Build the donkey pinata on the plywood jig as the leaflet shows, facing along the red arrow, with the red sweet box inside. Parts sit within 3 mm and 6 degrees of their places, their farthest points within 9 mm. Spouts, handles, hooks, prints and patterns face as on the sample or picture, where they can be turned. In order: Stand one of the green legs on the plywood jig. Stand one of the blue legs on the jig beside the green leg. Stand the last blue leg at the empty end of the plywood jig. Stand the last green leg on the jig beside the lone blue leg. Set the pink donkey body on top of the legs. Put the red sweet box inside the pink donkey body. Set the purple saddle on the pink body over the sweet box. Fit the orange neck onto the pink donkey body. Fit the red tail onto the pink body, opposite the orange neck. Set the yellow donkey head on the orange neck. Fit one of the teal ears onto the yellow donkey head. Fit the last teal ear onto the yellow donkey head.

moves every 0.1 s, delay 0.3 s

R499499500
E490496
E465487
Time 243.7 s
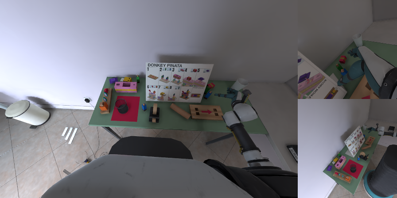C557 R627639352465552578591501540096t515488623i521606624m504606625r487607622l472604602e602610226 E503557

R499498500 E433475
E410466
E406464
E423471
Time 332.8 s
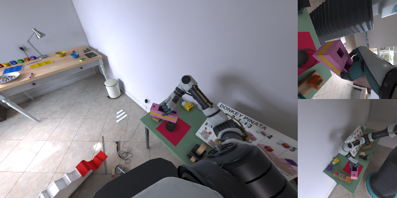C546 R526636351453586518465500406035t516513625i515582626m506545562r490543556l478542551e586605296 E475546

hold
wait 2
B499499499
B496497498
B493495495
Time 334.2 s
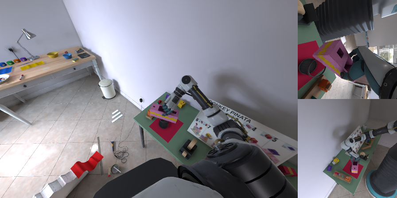C547 R526636351453586518465500406035t516513625i515582626m506545562r490543556l478542551e585605297 E475546

B467476478
B466475477
B465474476
B463473475
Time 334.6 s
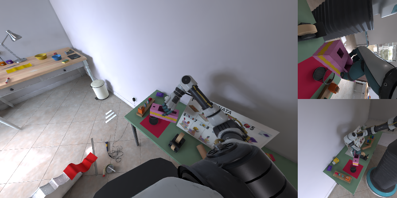C546 R526636351453586518465500406035t515514624i515582626m506545562r490543556l478542551e584605298 E475546

B461473475
Rt502523496 B461473474
B461472474
B461472474
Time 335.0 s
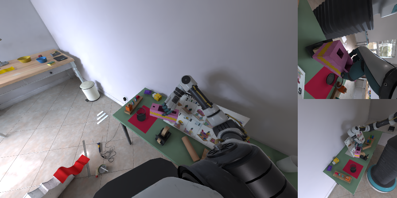C547 R526636351453586518465500406035t514514624i515582626m506545562r490543556l478542551e586605295 E475546

B461472474
B462473475
B462473475
B463474476
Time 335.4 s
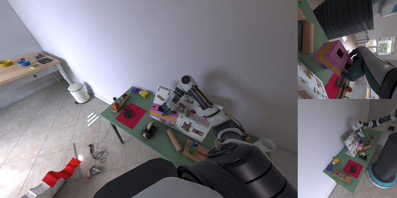C546 R526636351453586518465500406035t514514624i515582626m506545562r490543556l478542551e583605298 E475546

B465475476
B467477478
Rt503523496 B469478480
B471479481
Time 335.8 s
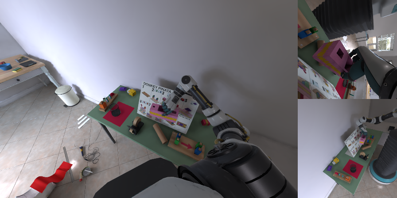C546 R526636351453586518465500406035t514514624i515582626m506545562r490543556l478542551e583605298 E475546

R499499500 B474481482
B476483484
B479485486
B483487488
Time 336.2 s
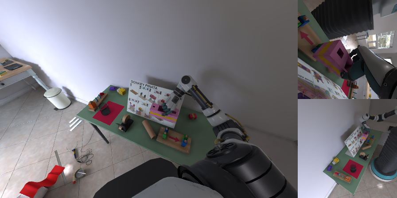C546 R526636351453586518465500406035t516513625i515582626m506545562r490543556l478542551e586605296 E475546

B486489490
B489492493
B492494495
B496497497
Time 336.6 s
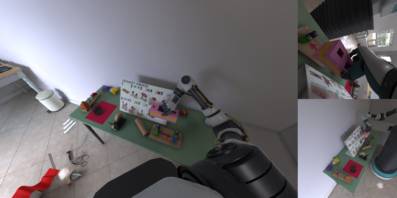C546 R526636351453586518465500406035t516513625i515582626m506545562r490543556l478542551e584605297 E475546

hold
hold
R499506490
R500515478
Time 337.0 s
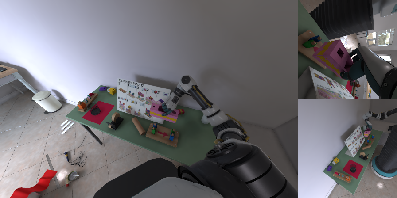C546 R526636351453586518465500406035t516513625i515582626m506545562r490543556l478542551e585605297 E475546

R502523467500499499500
R502526464
R501525471
R500519483
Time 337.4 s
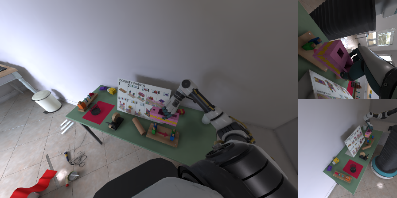C546 R526642343453587517465500406035t516513625i515582626m506545562r490543556l478542551e592604290 E475546

R498510493
R498503499500500499500
R499499500
hold
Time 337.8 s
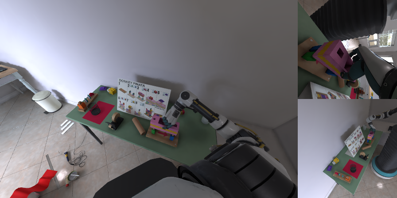C546 R527651335453587518466500406035t516513625i515582626m506545562r490543556l478542551e595605284 E475546

hold
R500500499
R500502499
R500503499
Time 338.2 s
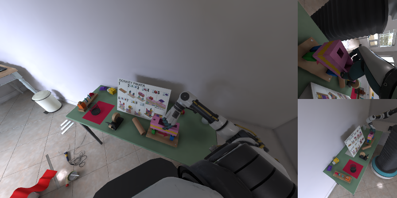C546 R527651335454587518466501406035t516513625i515582626m506545562r490543556l478542551e595605283 E475546

R500503499
R499504499
R499504500
R499503500
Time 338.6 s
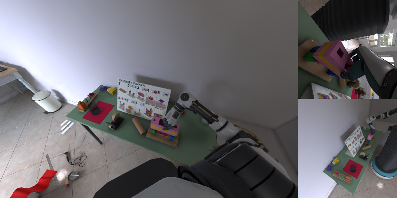C546 R527653335454587518466501406035t516513625i515582626m506545562r490543556l478542551e595606283 E475546

R499503500
R499504499
R499504499
R499503500
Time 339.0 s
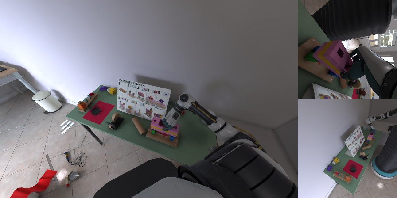C546 R527655335454587518466501406035t516513625i515582626m506545562r490543556l478542551e593608282 E475546

R499503500t500523496
R499503500
R499502499
R499498500
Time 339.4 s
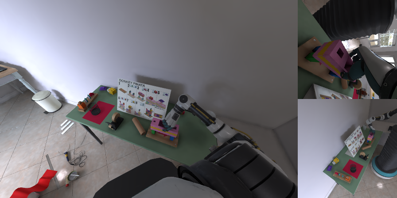C546 R527657335454587518466501406035t516513625i515582626m506545562r490543556l478542551e592609282 E475546

R499498500
hold
hold
hold
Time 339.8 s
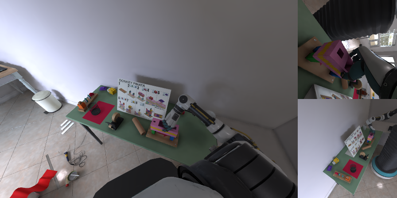C546 R527657335454587518466501406035t515514624i515582626m506545562r490543556l478542551e592610282 E475546

hold
Rt501520497i502480497
Rt501508499i501491499
Rt500499500i500501500
Rt500497500i500503500
Rt500496500i500504500
Rt500485500i500513500m500499504r500499504l500498503
Rt500484500i500515500m500499506l500499503
Rt500488500i500509500m500500506r500498507l501498506
Rt500496500m500500506r500499504l501500504
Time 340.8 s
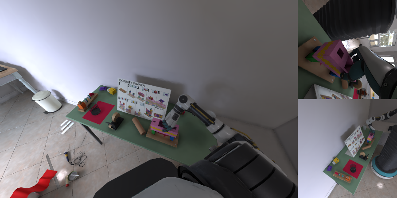C546 R527657335454587518466501406041t515509625i515586626m506545563r490543556l478542551e592610282 E475546

Rm500500506l500500503
R500498499t500501500r500500502l500500502
R500488499r500500502
R499475500r500500502
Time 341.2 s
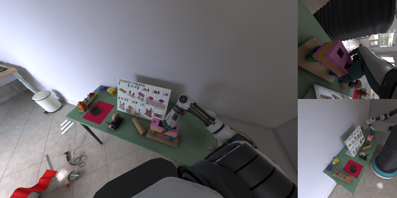C546 R527657335454587518466501406061t515495625i515598626m506544570r490541562l478540556e592610282 E475546

R503463505499504500500r500500502l501500501
R509457510499510500500
R519471520500515500500l500499501
R526495530500517500500l500499501
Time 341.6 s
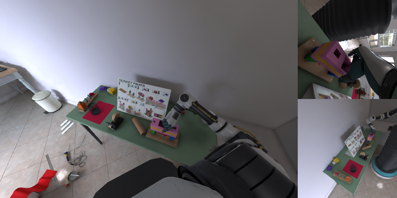C546 R527652335454587518466501406060t515496625i515598626m506544574r490541564l478540558e595606283 E475546

R529512534500518501500
R528519533500519501500
R526521530501519500500
R524521528501518500500
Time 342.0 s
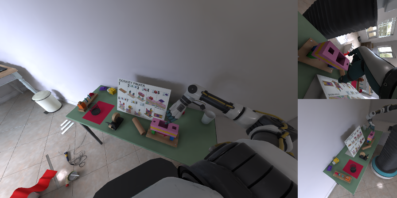C546 R535642343459587525448500414060t515496625i515598626m506544574r490541566l478539559e606585288 E475546

R524520527500518500500
R524520528500519499500
R525521528501519499500
R524520529501519500500
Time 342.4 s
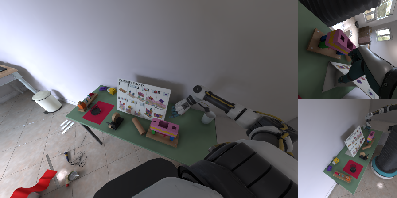C546 R548652358467587537425499434060t515496625i515598626m506544574r490541566l478539560e604589287 E475546

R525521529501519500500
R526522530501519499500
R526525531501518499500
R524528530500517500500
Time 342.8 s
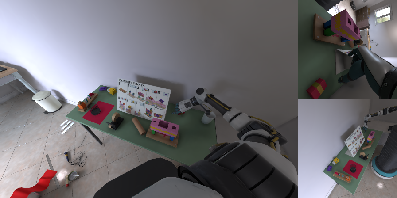C546 R560661371479587545409499458060t515496625i515598626m506544574r490541566l478539560e599597288 E475546

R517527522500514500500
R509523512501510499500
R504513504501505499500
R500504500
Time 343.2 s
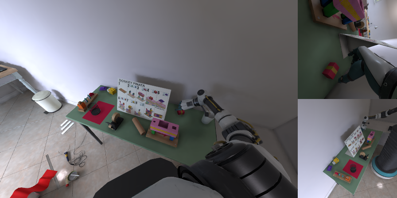C546 R572673384491587548402499483060t515496625i515598626m506544574r490541566l478539560e588605294 E475546

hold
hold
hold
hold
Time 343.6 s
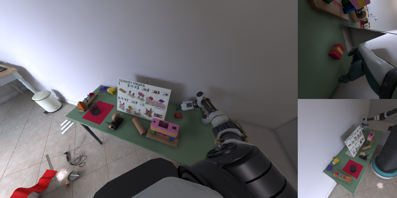C546 R574679386494587549401500489060t515496625i515598626m506544574r490541566l478539560e585606296 E475546

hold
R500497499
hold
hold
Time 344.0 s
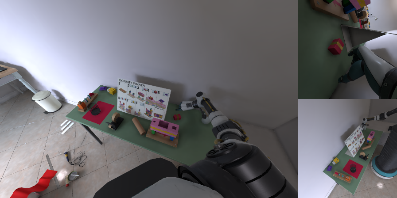C546 R573679387494587549401500489060t515496625i515598626m506544574r490541566l478539560e585606296 E475546

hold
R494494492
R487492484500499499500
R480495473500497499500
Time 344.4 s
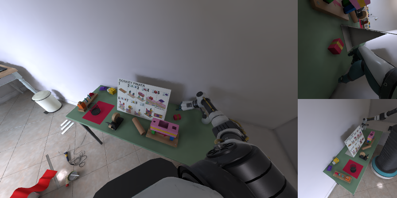C546 R574679387494587550401500489060t515496625i515598626m506544574r490541566l478539560e585606296 E475546

R475500467500495500500
R477502469500496501500
R483501479500497501500
R491500490
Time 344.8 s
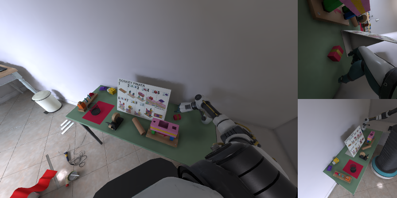C546 R566678377493587549401501485060t515496625i515598626m506544574r490541566l478539560e594605285 E475546

hold
hold
hold
hold
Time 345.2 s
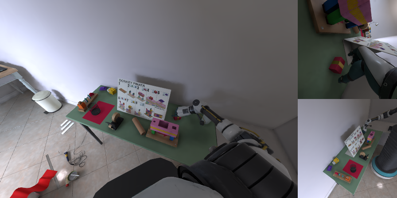C546 R562678371491587549402500483060t515496625i515598626m506544574r490541566l478539560e596605282 E475546

hold
hold
R500499500
hold
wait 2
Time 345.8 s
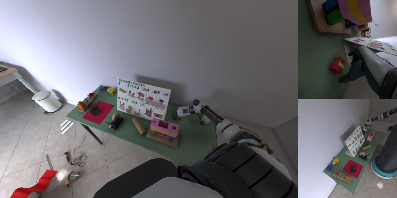C546 R562678371491587549402500482060t515496625i515598626m506544574r490541566l478539560e596605282 E475546

R498505499t500504500i500496500
R498511499
R499514499
R500512500t500503500i500497500
R499506500t500503500i500497500
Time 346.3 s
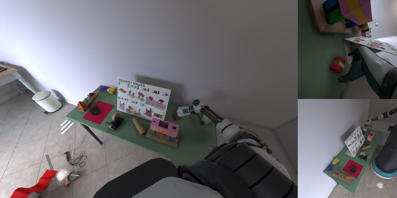C546 R562679372491587549402500483059t515497625i515597626m506544574r490541566l478539560e595606282 E475546

Rt500503500i500497500
Rt500503500i500497500
Rt500503500i500497500
Rt500503500i500497500
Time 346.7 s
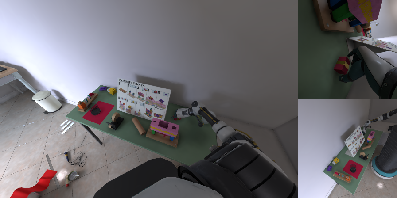C546 R562685372491587549402500483051t515501625i515592626m506544574r490541566l478539560e592609282 E475546

Rt500503500i500497500
Rt500503500i500497500
Rt500503500i500497500
Rt500503500i500497500
Ri500497500
Rt500503500i500497500
Ri500496500
Rt500503500i500496500
Rt500503500i500496500
Rt500498500i500500499
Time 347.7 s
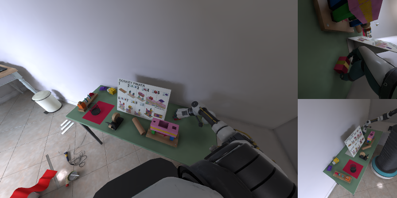C546 R562685372491587549402500482038t515510625i515583626m506544574r490541566l478539560e592609282 E475546

Rt500503499i500496499
Rt501509499i501491499m500500497r500500497l501500498
Rt501513499i501487499
Rm500500497r500500497l501500497
Rt500514499i501486498m500500497r500500497l501500497
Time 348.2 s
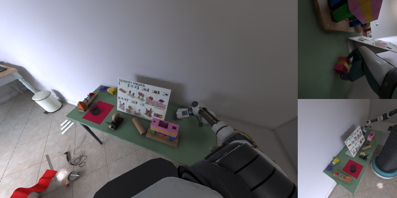C546 R562685372491587549402500482036t515511624i515580625m506544574r490541566l478539560e592609282 E475546

R499492500m500500497
R500482502m500500497r500500497l500500498
R501469505m500500497r500500497l500500498
R501458509
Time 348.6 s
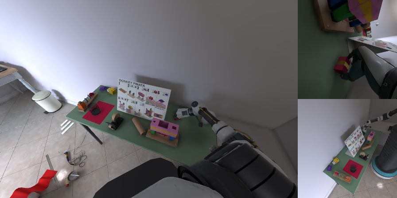C546 R562685372491587549402500482034t515512624i515578625m506544569r490540562l479539556e592609282 E475546

R501452513m500500497r500501497l500501498
R502451514
R502450514
R502451514m500501498r500501499l500501499
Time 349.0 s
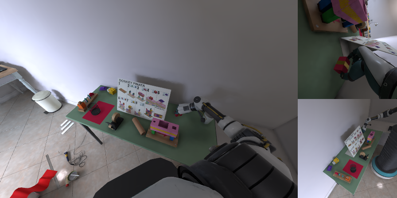C546 R563671375491587549402500483034t515512624i515578625m506544566r490540559l479539554e598602283 E475546

R502451515
R502453514
R502458512r499501499l500501499
R501468509
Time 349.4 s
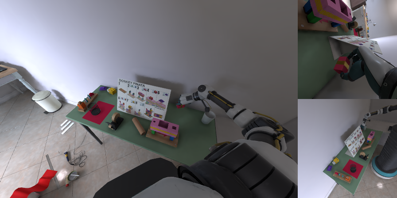C546 R564648382491587549402500483034t515512624i515578625m506545563r490542557l478541552e604586289 E475546

R500480504
hold
R499497500
hold
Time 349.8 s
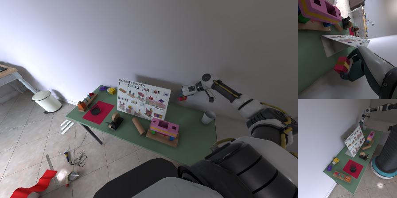C546 R565635386491587549402500483035t515512624i515578625m506545563r490542556l478542551e605580292 E475546

R499498499
B500502498
B499510492
B499521483
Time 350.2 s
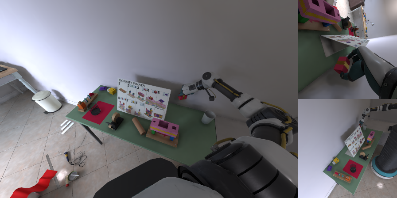C546 R565634386491587549402500482035t515512624i515578625m506545563r490542556l478542551e605579292 E475546

R496496496501500499500 B498532475
R495495495 B498541467
B498550460
B498556455
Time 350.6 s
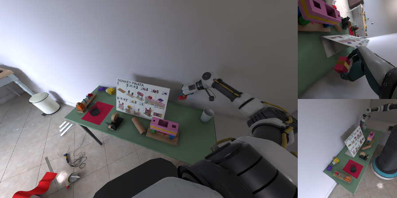C547 R563635386491587549402499482035t515512624i515578625m506545563r490542556l478542551e604579292 E475546

B498561452
B499563450
B499563449
B498563449
